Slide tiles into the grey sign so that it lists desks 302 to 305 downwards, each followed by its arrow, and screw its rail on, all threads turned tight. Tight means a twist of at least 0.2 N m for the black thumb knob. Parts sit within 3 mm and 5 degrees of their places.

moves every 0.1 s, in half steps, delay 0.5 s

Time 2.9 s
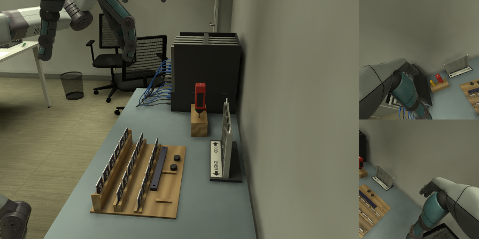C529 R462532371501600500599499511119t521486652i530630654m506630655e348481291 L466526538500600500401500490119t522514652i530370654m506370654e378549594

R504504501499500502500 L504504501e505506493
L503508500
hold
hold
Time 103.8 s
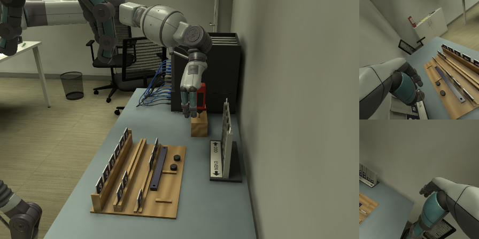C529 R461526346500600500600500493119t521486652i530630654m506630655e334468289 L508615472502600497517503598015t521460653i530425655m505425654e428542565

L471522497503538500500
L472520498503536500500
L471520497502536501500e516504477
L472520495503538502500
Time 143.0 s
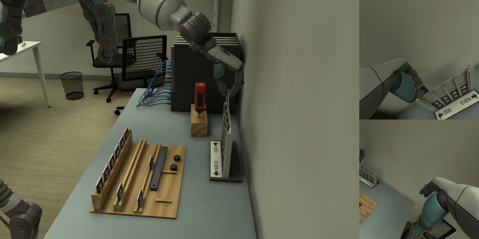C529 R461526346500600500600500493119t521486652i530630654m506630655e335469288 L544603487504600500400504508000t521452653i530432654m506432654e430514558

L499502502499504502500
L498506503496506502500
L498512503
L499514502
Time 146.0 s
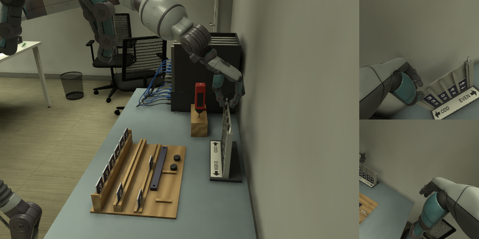C529 R461526346500600500600500493119t521486652i530630654m506630655e335469288 L544612487503600497401503511015t521460653i530425655m505425655e430519558

L467478484500528500500e483488520
L461488482500536500500e481492523
L458494480500538500500
L458498480500538500500
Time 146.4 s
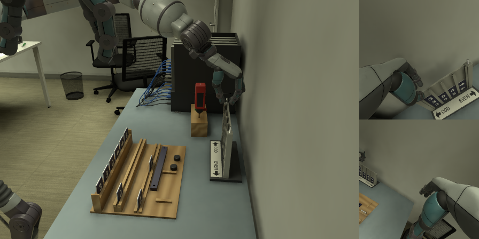C529 R461526346500600500600500493119t521486652i530630654m506630655e335469288 L543608487503600497401504513015t521460653i530425655m505425655e430518559

L458500480502538501500
L458502480500538500500
L457502482499538502500
L457502482499538502500
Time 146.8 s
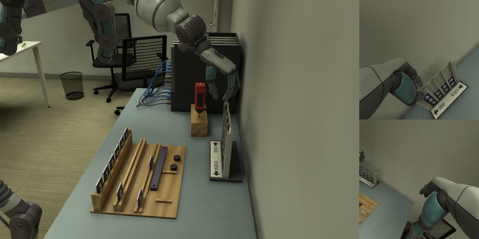C529 R461526346500600500600500494119t521486652i530630654m506630655e335469288 L536604484503600497406504534015t521460653i530425655m505425655e426515564

L457502482499538502500e494524513
L457506482502540501500
L458504480502540501500
L458508480499538502500
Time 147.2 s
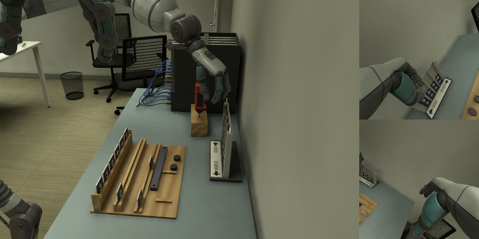C529 R461526346500600500600500494119t521486652i530630654m506630655e335469288 L526604479503600497421504562015t521460653i530425655m505425655e422520570

L458508480499538502500
L458510480500538503500
L458510480502538501500e505520496
L458512480500538500500e506516495
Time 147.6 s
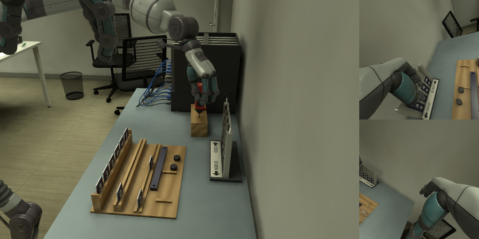C529 R461526346500600500600500493119t521486652i530630654m506630655e334469288 L518604475503600498440504580015t521460653i530425655m505425655e421523572

L458514480500538500500
L458516480500538503500
L458514480500538503500
L458514480502538501500
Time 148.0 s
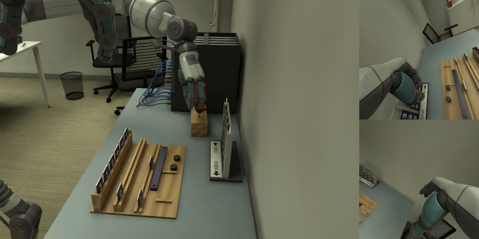C529 R461526346500600500600500493119t521486652i530630654m506630655e335469288 L507606471502600497467503594015t521460653i530425655m505425655e420531573

L458516480502538501500e512512486
L458514480502538501500e514510483
L458514480502538501500e514510483
L458514480500536500500e515510482
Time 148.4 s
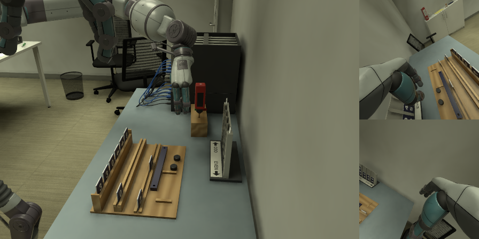C529 R461526346500600500600500493119t521486652i530630654m506630655e335469288 L498609466501600497495503600015t521460653i530425655m505425655e422535572

L457516482502536501500
L459514481502538501500
L458514480502538501500
L458514480502538501500
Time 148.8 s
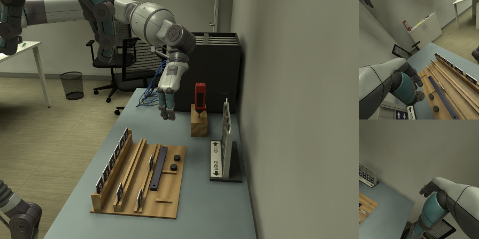C529 R461526346500600500600500493119t521486652i530630654m506630655e335469288 L489612462501600498524502597015t521460653i530425655m505425655e425538569

L458512480502538501500e518504474
L458514480502538501500e520502472
L458514480502538501500e520504472
L458516480502538501500e518508471
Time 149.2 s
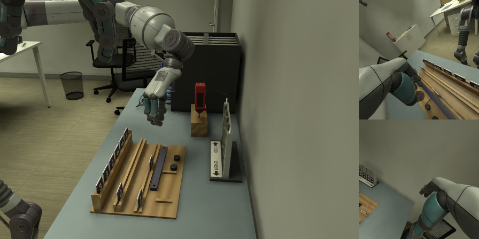C529 R461526346500600500600500493119t521486652i530630654m506630655e335469288 L480615458500600498550502587015t521460653i530425655m505425655e428540565

L459514481502536501500e518506471
L458512480500538500500e519504469
L455516481500538500500e519506469
L459512478503538500500
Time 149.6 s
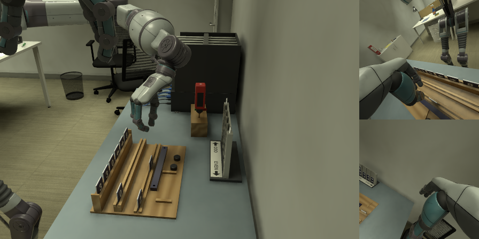C529 R461526346500600500600500493119t521486652i530630654m506630655e335469288 L472618454500600498570501572015t521460653i530425655m505425655e431541561

L458514480503536500500
L456516479502538501500
L458514480502538501500e518504464
L458516480500538500500e518500461
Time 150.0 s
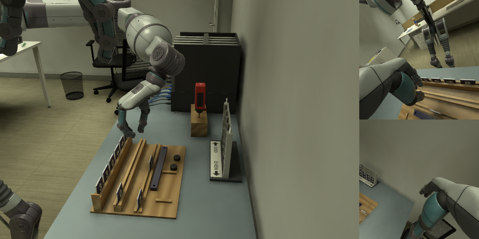C529 R461526346500600500600500493119t521486652i530630654m506630655e335469288 L461621450500600498589501546015t521460653i530425655m505425655e435543553

L459520481501536498500
L463528484502532501500
L469534485502526501500
L480534491500518500500
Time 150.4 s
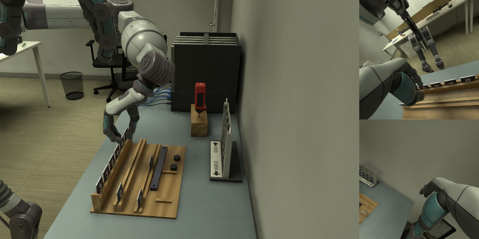C529 R461526346500600500600500493119t521486652i530630654m506630655e335469288 L453624446500600499597500523015t521460653i530425655m505425655e438544548

L491528496
L497518500500502500500
L500508500
hold
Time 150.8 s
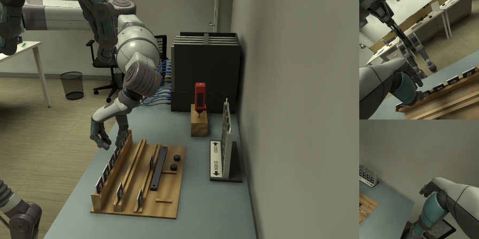C529 R461526346500600500600500493119t521486652i530630654m506630655e335469288 L444630442500600500600500496015t521460653i530425655m505425655e442547538

hold
L500506500e502496497
L500514500
L500526500
